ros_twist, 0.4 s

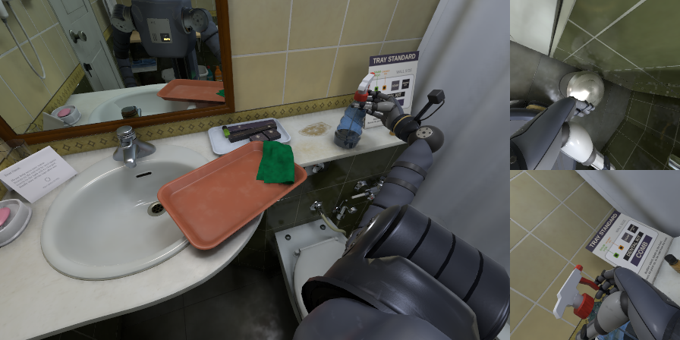R 352 -753 979, 98 18 0, 18 -98 0, 69, tips 15 -8 124, 21 86 125, 4 66 125, -12 65 122, -27 67 109. L 260 243 483, 69 -70 -20, -22 -46 86, 96, tips 15 12 123, 21 -106 124, 4 -106 125, -13 -107 122, -28 -104 102. Base. Head -44 43. Camera 110 -58 1285, 53 -51 -68, -69 -72 0

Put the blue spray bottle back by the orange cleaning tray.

right_twist: {linear: {x: 0.000, y: 0.000, z: 0.000}, angular: {x: 0.00, y: 0.00, z: 0.00}}
right_gripper: {position: 0.065}
right_thumb: {thumb_x: 0.000, thumb_y: 0.000, thumb_z: 0.000}
right_index: {index_x: 0.000, index_y: 0.000, index_z: 0.000}
right_middle: {middle_x: 0.000, middle_y: -0.016, middle_z: 0.000}
right_ring: {ring_x: 0.000, ring_y: 0.003, ring_z: 0.001}
right_little: {little_x: 0.000, little_y: 0.000, little_z: 0.000}
left_twist: {linear: {x: 0.000, y: 0.000, z: 0.000}, angular: {x: 0.00, y: 0.00, z: 0.00}}
left_gripper: {position: 0.096}
left_thumb: {thumb_x: 0.000, thumb_y: 0.000, thumb_z: 0.000}
left_index: {index_x: 0.000, index_y: 0.000, index_z: 0.000}
left_middle: {middle_x: 0.000, middle_y: 0.000, middle_z: 0.000}
left_ring: {ring_x: 0.000, ring_y: 0.000, ring_z: 0.000}
left_little: {little_x: 0.000, little_y: 0.000, little_z: 0.000}
cmd_vel: {linear: {x: 0.000, y: 0.000}, angular: {z: 0.000}}
head: {pan: 0.00, tilt: 0.00}
